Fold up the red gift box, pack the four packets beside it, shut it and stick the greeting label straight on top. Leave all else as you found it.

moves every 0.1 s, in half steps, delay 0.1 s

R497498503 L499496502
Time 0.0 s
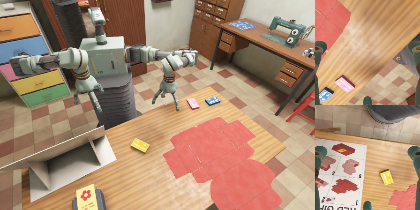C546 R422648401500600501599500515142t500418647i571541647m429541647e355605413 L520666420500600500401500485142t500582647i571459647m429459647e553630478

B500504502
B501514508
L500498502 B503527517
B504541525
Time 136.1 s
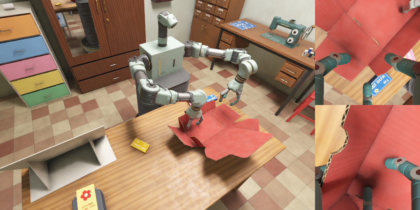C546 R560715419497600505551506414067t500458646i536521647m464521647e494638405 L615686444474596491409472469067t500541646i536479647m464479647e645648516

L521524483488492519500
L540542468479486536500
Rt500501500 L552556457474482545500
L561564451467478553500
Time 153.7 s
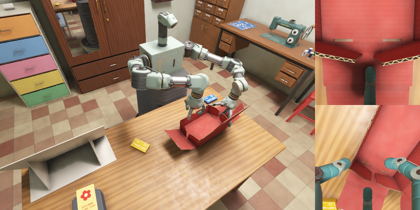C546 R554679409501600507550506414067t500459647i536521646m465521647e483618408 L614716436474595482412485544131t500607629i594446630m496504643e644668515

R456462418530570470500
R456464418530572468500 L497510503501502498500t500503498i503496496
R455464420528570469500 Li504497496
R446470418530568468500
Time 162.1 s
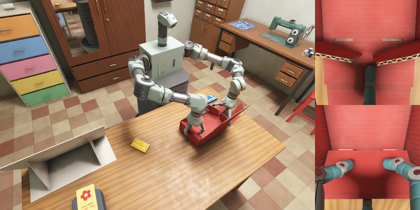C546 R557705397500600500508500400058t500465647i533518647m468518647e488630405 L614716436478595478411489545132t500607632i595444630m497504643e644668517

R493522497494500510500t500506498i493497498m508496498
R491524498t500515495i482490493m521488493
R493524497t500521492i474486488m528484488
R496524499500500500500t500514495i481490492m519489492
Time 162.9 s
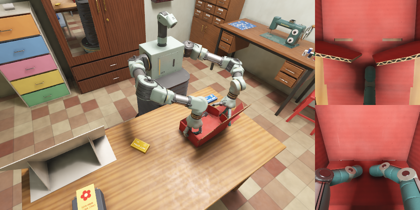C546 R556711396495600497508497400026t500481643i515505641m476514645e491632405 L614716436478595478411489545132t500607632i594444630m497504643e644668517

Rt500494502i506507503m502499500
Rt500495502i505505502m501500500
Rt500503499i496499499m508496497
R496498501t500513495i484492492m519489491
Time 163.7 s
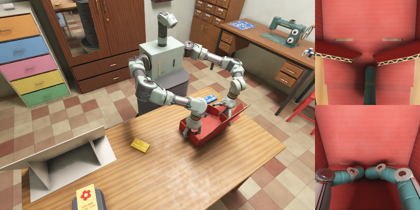C546 R555712396496600497508497400014t500487640i507499636m479513645e490633405 L614716436478595478411489545132t500607632i595444630m497504643e644668517

R493500496t500512495i487498495m529483482
R493500497i487498494
R493502496t500512494
R491502496
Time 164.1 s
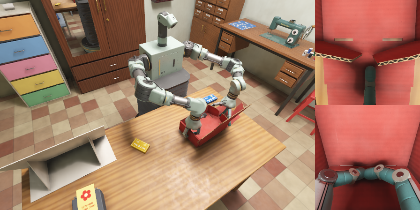C546 R554712395496600497508497400009t500489641i506498637m483510644e489633405 L614716436478595478411489545132t500607632i595444630m497504643e644668517

R490504494t500515493i485496492m528483481
R490504494
R490504494
R491504496t500515491i484495490m526485481
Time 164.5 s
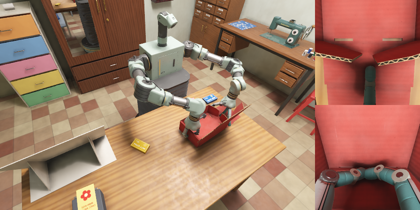C546 R553712394496600497508497400004t500491642i506499638m488508643e488633405 L614716436478595478411489545132t500607632i595444630m497504643e644668517

R491504496
hold
hold
hold
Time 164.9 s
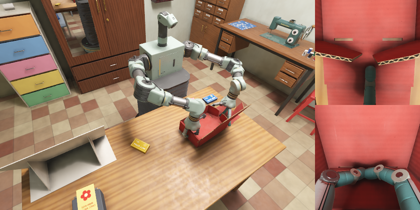C546 R553712394496600497508497400004t500490642i506499638m488507643e488633404 L614716436478595478411489545132t500607632i595445630m497505643e644668517

L506498507i501501500
L516488515
L540478530
L559470544
L568458554
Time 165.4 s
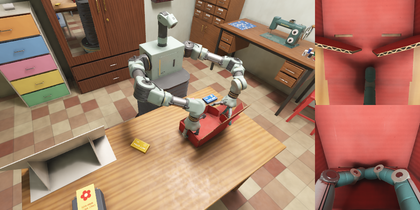C546 R553712394496600497508497400004t500490642i506499638m488507643e488633404 L616715438478595479411489545134t500607632i595446630m492502647e645667518

L557456550m496499501
L534466533
Lm500501500
hold
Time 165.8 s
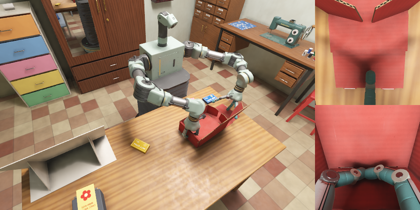C546 R553712394496600497508497400004t500490642i506499638m488508643e488633404 L626709446478595479412490545139t500607632i596446630m484498650e649662527

hold
R498498500500500500500
hold
hold
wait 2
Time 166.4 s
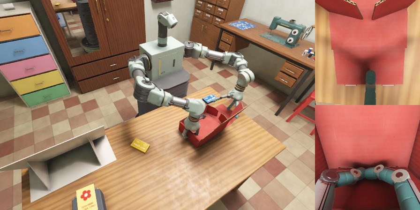C546 R553712394496600497507497400004t500490642i506499638m488508643e488633404 L627709446478595479412489545139t500607632i596446630m484498650e649662528

R496502501 L491452523
R496506501500498500500 L483412541499500502500
L480396546
L480418537
L486452520
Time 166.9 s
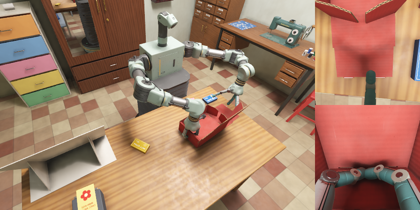C546 R553712394496600497508497400004t500490642i506499638m488508643e488633404 L625698451477595478412489546139t500607632i596446630m484498650e650657532

hold
hold
hold
hold
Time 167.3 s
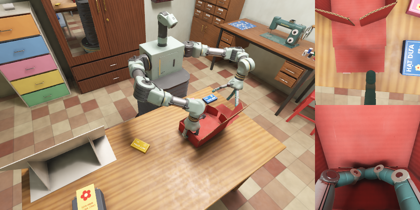C546 R553712394496600497508497400004t500491642i506499638m488508643e488633404 L623693453477595478412489546139t500607632i596446630m484498650e650654533

hold
hold
L496496501
hold
Rt500516491i483495489m525484481
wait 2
Lt500476514i496502504m496490500
Lt500480513i488506511
Lt500477512i489505509m495492499
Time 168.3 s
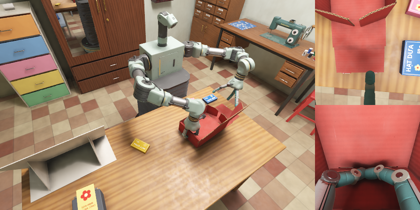C546 R553712394496600497508497400004t500491642i506499638m488508643e488633404 L623692453477595478412489546131t500595640i594447632m483494650e650654533

Lt500479508i485508511m494495499
Lt500483506i484509510m493496499
Lt500486503i484509509m493496498
Lt500491501i485509507m493496498
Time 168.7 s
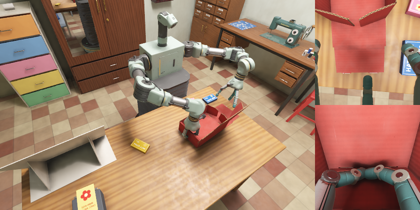C546 R553712394496600497508497400004t500491642i506499638m488508643e488633404 L623692453477595478412489546108t500571650i576456645m476487649e650654533

Lt500492501i488507505m493496498
Lt500491500i491506503m491495499
Lt500491499i493504501m493495499
Lt500491499i494503501
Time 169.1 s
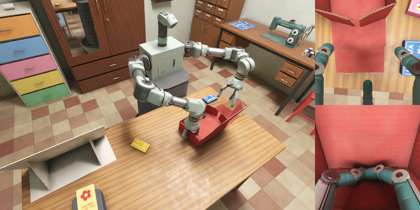C546 R553712394496600497508497400004t500491642i506499638m488508643e488633404 L623692453477595478412489546095t500559651i561465651m468482647e650654533

Lt500491498i494503500
Lt500490497i494504500
Lt500490497i494503500
L489496496502494500500t500501498i508496495
